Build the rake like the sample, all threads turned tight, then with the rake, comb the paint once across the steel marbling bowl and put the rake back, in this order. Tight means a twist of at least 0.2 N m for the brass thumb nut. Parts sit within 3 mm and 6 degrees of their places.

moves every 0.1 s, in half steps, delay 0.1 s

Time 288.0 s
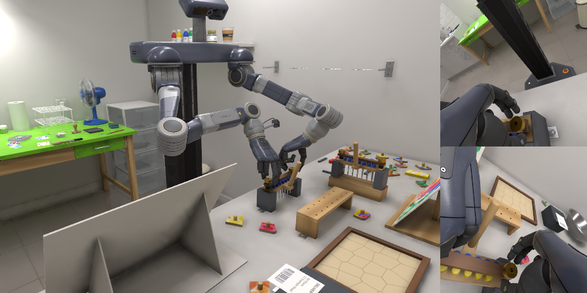C518 R538605475500600500545500411034t515522624i523571625m507571626r490540566l478539559e459561457 L565605500500600500592500460033t515477624i524429625m506430625r490460565l478461559e583554561

R499498502500406500500e412452467 L499500502500406500500
R497498503500392500500 L499498502500390500500
R496498505501394498500e424432474 L498496504497394501500m501499500e500550597
R497498503501406498500 L499496502497408501500
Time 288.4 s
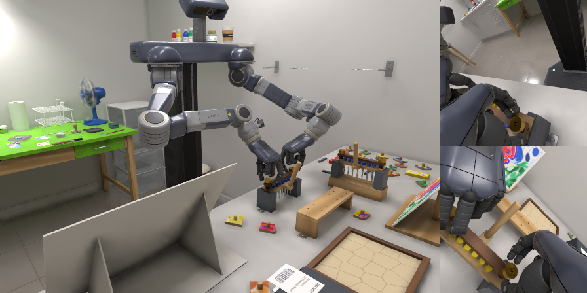C518 R538605475498600500590501457034t515522624i523571625m507571626r490540566l478539559e442549451 L565605500500600501597499525033t515477624i524429625m506430625r490460566l478461559e585564581

R498498499501422498500 L499498502499424502500
R500498500501430498500 L497500501500430500500
R501498498501432498500 L497500501500432500500e484526545
R500498500501434498500 L499498502500434500500
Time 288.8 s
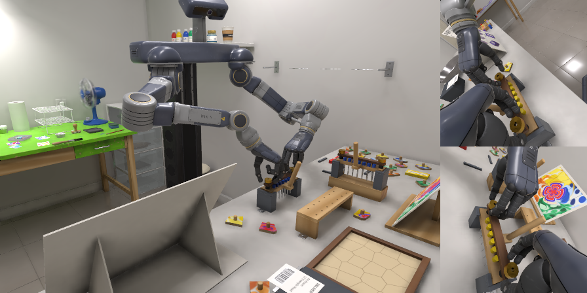C518 R538605475499600499598501521034t515522624i523571625m507571626r490540566l478539559e440538448 L565605500500600500562500579033t515477624i524429625m507429625r490460566l478461559e581571594

R499498502501434498500 L499498502500434500500
R500498504501430498500e525546509 L497498501500432500500
R499498502500418500500 L497500501500420500500
R497500503500406500500 L499500502500408500500
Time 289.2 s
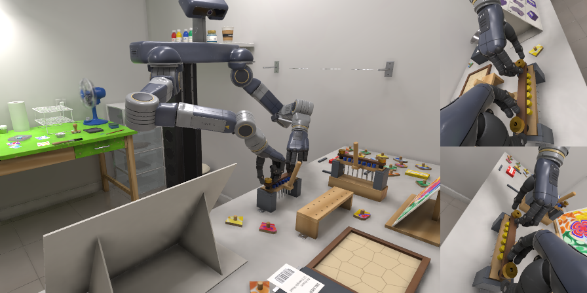C518 R538605475500600500579500561034t515522624i523571625m507571626r490540566l478539559e445544449 L565605500500600500521500598033t515477624i524429625m507429625r490460566l478461559e575578599

R498498504500396500500e594504505 L499500502500396500500
R499498502500388500500 L501500503500388500500
R500498500500384500500e621478519 L501498503500384500500
R499500502500386500500 L499500502502384501500
